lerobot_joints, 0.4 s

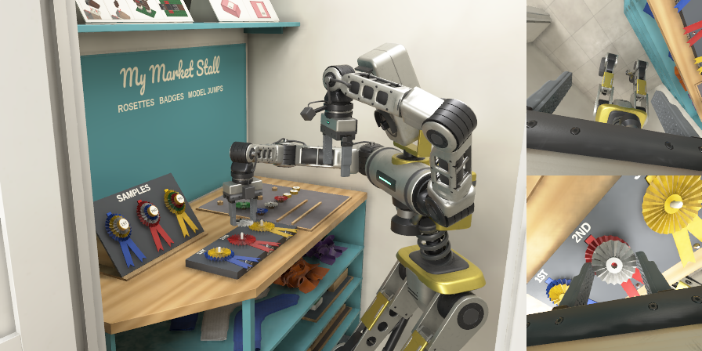R joints 86 40 -74 92 -92 104 124, 478 -192 948, -1 0 -100, -95 -31 1, 58. L joints 154 34 -110 100 143 -101 61, 314 135 1192, 0 0 -100, 0 -100 0, 110. Torso joints 347. Base. Camera 789 1346 1533, -23 -93 -27, -97 24 0
{"right_j1.pos": 86.3, "right_j2.pos": 40.1, "right_j3.pos": -74.3, "right_j4.pos": 92.4, "right_j5.pos": -92.2, "right_j6.pos": 103.8, "right_j7.pos": 123.7, "right_grip.pos": 53, "left_j1.pos": 154.1, "left_j2.pos": 34.3, "left_j3.pos": -110.2, "left_j4.pos": 99.6, "left_j5.pos": 143.4, "left_j6.pos": -101.2, "left_j7.pos": 61.2, "left_grip.pos": 100, "t1.pos": 346.8, "forward.pos": 0.0, "left.pos": 0.0, "turn_left.pos": 0.0}

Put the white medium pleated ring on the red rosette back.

{"right_j1.pos": 85.5, "right_j2.pos": 37.1, "right_j3.pos": -75.1, "right_j4.pos": 90.3, "right_j5.pos": -93.5, "right_j6.pos": 102.3, "right_j7.pos": 124.3, "right_grip.pos": 52, "left_j1.pos": 154.1, "left_j2.pos": 34.3, "left_j3.pos": -110.2, "left_j4.pos": 99.7, "left_j5.pos": 143.4, "left_j6.pos": -101.2, "left_j7.pos": 61.2, "left_grip.pos": 100, "t1.pos": 346.8, "forward.pos": -0.2, "left.pos": 0.0, "turn_left.pos": 0.0}
